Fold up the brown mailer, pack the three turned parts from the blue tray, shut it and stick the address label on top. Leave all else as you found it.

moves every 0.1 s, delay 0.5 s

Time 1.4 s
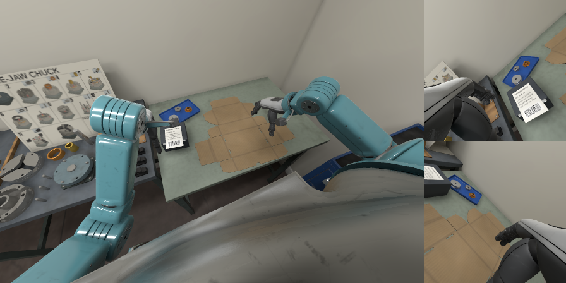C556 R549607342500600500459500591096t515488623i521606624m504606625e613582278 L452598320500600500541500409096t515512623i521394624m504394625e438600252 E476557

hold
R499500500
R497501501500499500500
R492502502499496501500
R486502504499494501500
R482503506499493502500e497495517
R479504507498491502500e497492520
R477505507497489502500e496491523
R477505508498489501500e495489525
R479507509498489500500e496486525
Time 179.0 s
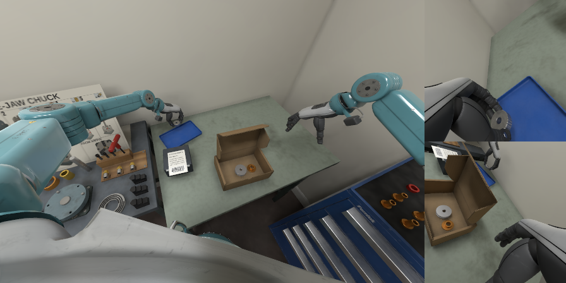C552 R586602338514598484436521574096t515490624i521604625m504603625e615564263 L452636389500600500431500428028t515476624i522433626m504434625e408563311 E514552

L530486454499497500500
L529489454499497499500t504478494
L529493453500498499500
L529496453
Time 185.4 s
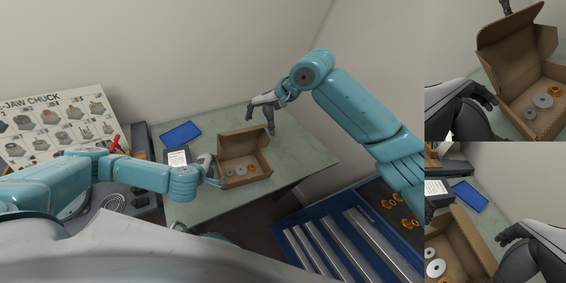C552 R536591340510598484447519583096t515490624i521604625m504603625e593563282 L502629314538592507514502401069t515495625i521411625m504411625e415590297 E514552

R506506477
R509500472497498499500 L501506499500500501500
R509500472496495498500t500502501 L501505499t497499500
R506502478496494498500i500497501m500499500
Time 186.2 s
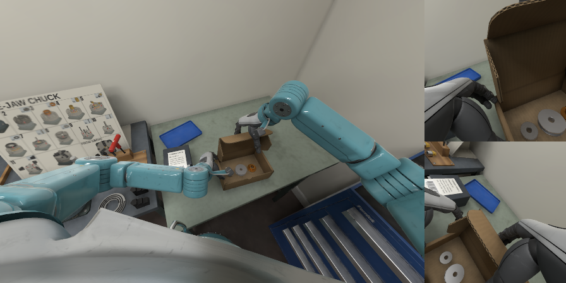C552 R533605329512598482446522581096t515490624i521604625m504603625e597572275 L506635321546588513532497405078t517500624i521407625m504407625e419594295 E514552

R503509493503493504500 Lt497499500
R502509495504493505500i501498500m500498500
R502509495505493505500t499502500m500498500e513504485
R503511495507493506500 Li500500499
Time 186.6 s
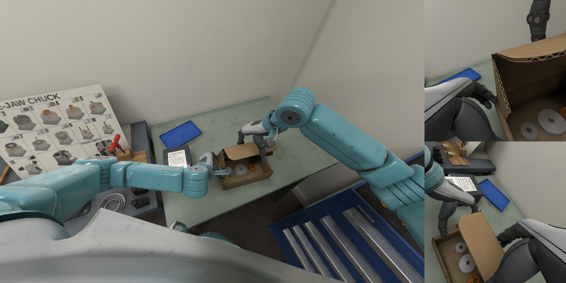C552 R536607322515597481440524576093t516494625i520603625m504602625e600573272 L506635321546588513532497405079t516500624i521407625m504407625e420594295 E514552

R503512495509492509500t499502500
R504515496512491513500t500502500i501502499m500499500 Lt497498500
R504517497515489517500
R504517498516487520500
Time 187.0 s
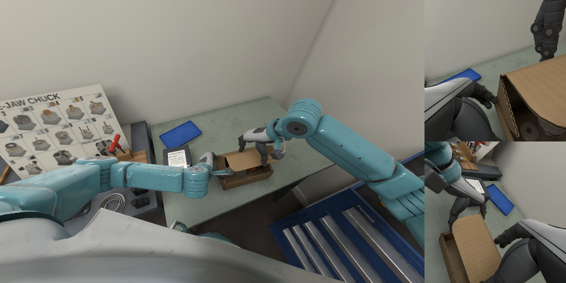C552 R536611319510599488431516571083t516499626i520595627m504599625e605576266 L506635321546588513533497406078t515500624i521407626m504407625e420594295 E514552

R504515500515486521500m500499500
R505513503513486519500t499502500i501503499
R505511505510488516500i501503499
R503507505506493510500t498502500i501503499m500499500
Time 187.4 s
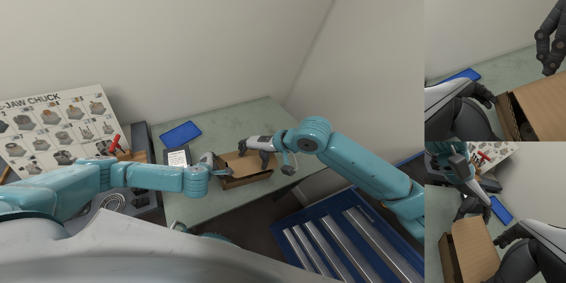C552 R537616318497600502423496564081t516500625i520594627m504598625e612580253 L506635321546588513532497405079t515500624i521406625m504407625e420594295 E514552

Rt498503500i500502499
Rt498504500i500501499m500498500
Rt498505500i500501499 Li499501501
Rt498502500i500503498
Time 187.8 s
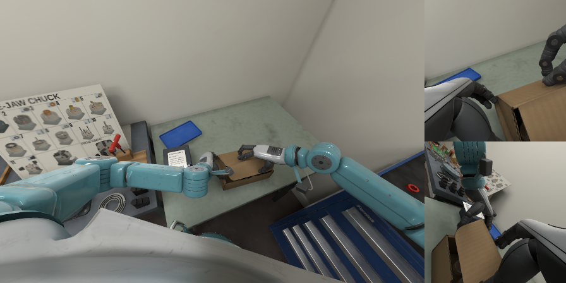C552 R537621318468593518418463544079t517501625i521593628m504597625e615583243 L506635321546588513532497405078t515500624i521406625m504407625e420594295 E514552

Ri500503498 Li500502501
R500502502i500503498
R499508504500503498500i500503498
R497515506497506495500i500503498
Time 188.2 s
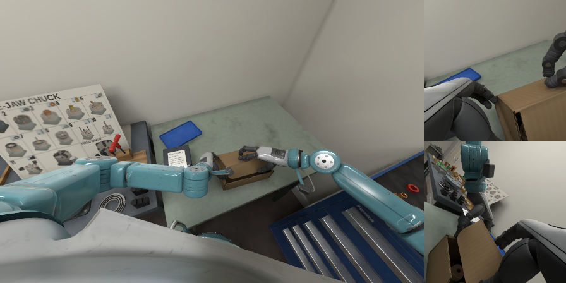C552 R537622319462590520419457539076t517503625i521591628m504596625e615584243 L506635321546588513532497405078t515500624i521406625m504407625e420594295 E514552

R495519505492507487500i501503498 Li499501500
R496519502488507480500i501503498
R498516496487506480500i501502498
R502512490489504483500 Lt499498501i500502500
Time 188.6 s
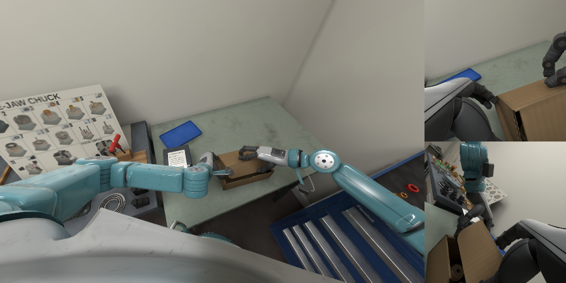C552 R537622319462590520419457540075t517503625i520591628m504595625e615584243 L506635321546588513533497406078t514500624i521407626m504407625e420594295 E514552

R504510485492502488500t498504500i500500499m500499500 Lt500498500i500502499
R505509482495500492500t500505500i500496500m500498500
R505509480497500495500t500505500i500494500m500497500 Lt500498500
R505508482498500497500t500506500i500494500m500496500 Li499501500
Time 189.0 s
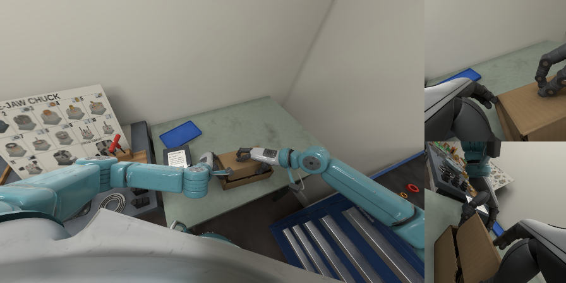C552 R537629320483598511417479552078t518501625i521592628m504595625e612583250 L506635321546588513533497405078t514500624i521407626m504407625e420594295 E514552

R503505489t500507500i500494500m500495500
Rt500508499i500493500m500494500 Lt500498501
Rt499493499i500501499m500498500 Li499501501
R500500501500500500500 L500500500500500500500
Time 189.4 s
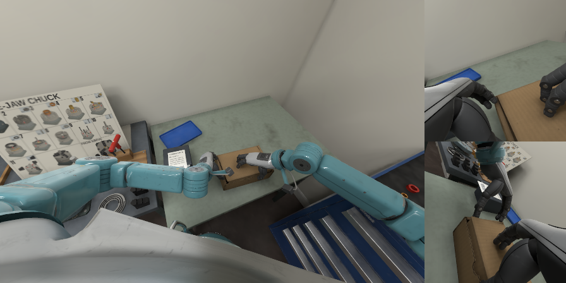C552 R539633313498600502417497555073t516506625i521594626m504595625e612583250 L506635321546588513532497405078t514500624i521407625m504407625e420594295 E514552

Ri501504499 Lt501498500i500501501
Rt500496500i500501500 Lt501499500
R500500500 Lt501501500
L501501500
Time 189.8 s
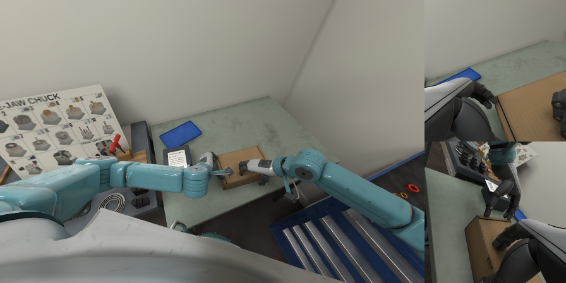C552 R539634309499600501417499556059t516514625i521587626m504589625e613583248 L506635321546588513532497405078t514500625i521407625m504407625e419594295 E514552

hold
L501503500m500501500
R501501500499499500500 L502506499500501501500t500495500i500503500m500502500
L502507498t500490501i500506501m500504500
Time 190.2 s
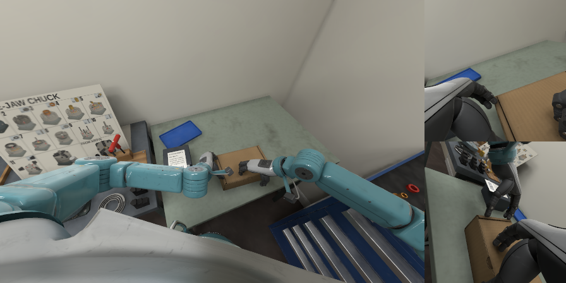C552 R539634309499600501417499556072t515504625i521590625m504590625e613583248 L506635321546588513533497405077t515499625i521408626m504407625e419594295 E514552

R501501500 Lt500488501i500507501m500504500
Lt500491500i500506500m500502500
Lt500493500i500506500
Rm501500500 Lt500495500i500504500m500499500
R505496504500499500500i500499500m501499500 L498503499502500502500t500491500i500507500m500502499
R515485513500496500500 L489494495507500505500t500484500i500511501m500504500
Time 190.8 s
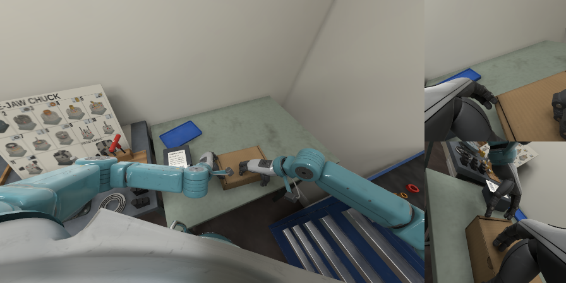C552 R540634309499600500416499555072t515504625i521590625m504590625e613583248 L506635321546588513532497405075t516498625i521407626m504409625e420594295 E514552

R525477523500493499500 L481488492512500507500t500476498i500515499m500508499
R531480531499489499500t501506500i500496500m500498500 L476490489515500508500t501471495i500520498m500512499
R535488534499487499500t500503500i500498500 L474497488517500508500t499506500i500499500m500503501e489500493
R537492537499487499500t500506500i500495500m500497500 L474502488518500508500m500499501e490501492
